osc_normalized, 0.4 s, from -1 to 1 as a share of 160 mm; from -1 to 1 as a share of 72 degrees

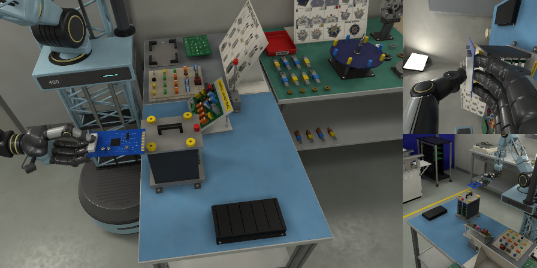R 502 105 277, 5 99 -11, 0 -11 -99, 7, tips 0 -16 175, 30 14 178, 0 14 178, -30 14 178. Base. Camera 1102 378 928, -66 7 -75, 14 99 -4

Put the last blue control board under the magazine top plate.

[-0.320, -0.204, -0.385, 0.003, 0.000, 0.003, 1.00, 0.000, 0.000, 0.000, 0.000, 0.000, 0.000, 0.000, 0.000, 0.000, 0.000, 0.000, 0.000, 0.000, 0.000, 0.000]
